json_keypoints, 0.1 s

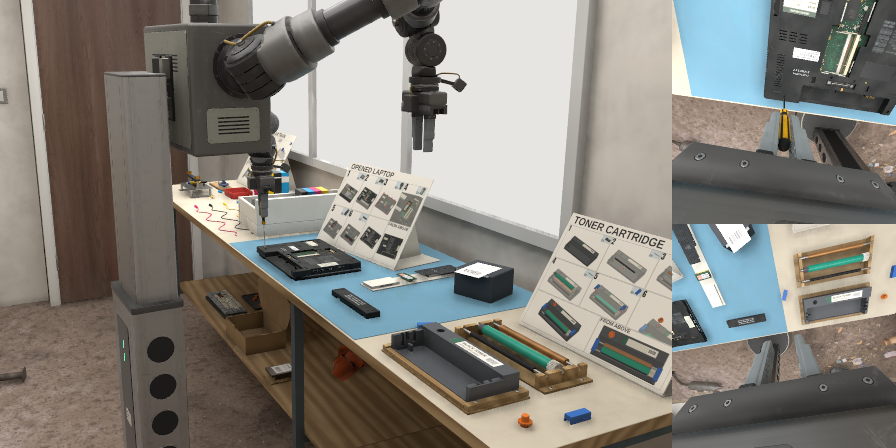R 449 -291 1242, 0 0 -100, -1 -100 0, 30. L 362 425 953, 1 0 -100, -12 -99 0, 14. Base. Camera -498 -1609 1457, 47 85 -24, 88 -48 0
{"right": {"points": [448.6, -290.8, 1361.6, 448.9, -266.0, 1241.6, 448.6, -315.9, 1241.6]}, "left": {"points": [361.6, 424.7, 1073.3, 360.4, 408.2, 953.3, 364.5, 441.5, 953.4]}, "base": [0.0, 0.0, 0.000]}

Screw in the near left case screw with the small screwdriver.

{"right": {"points": [449.1, -290.5, 1361.5, 449.4, -265.7, 1241.5, 449.1, -315.6, 1241.6]}, "left": {"points": [362.2, 423.4, 1070.2, 359.4, 414.4, 950.1, 365.0, 433.5, 950.2]}}
